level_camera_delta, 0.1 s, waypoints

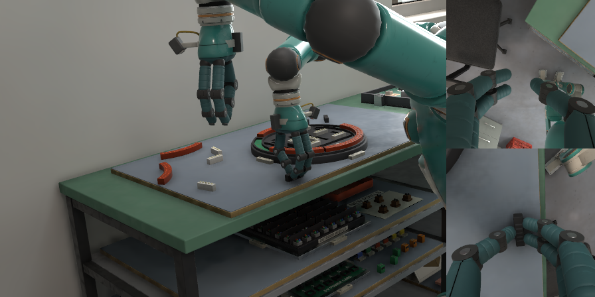R 118 427 1278, 4 100 -6, 58 -7 -81, 8, tips 0 -15 145, 12 10 146, -12 11 146. L -21 224 1002, -2 100 -5, 34 5 94, 24, tips 0 21 145, 12 -20 146, -12 -20 146. Base. Camera 463, -2 27 96, 100 9 0

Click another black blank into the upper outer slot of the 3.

R501498501501500501492t500517493i500489496m500491496 L500500500500500500501t500500500i500500500m500500500 B501500500
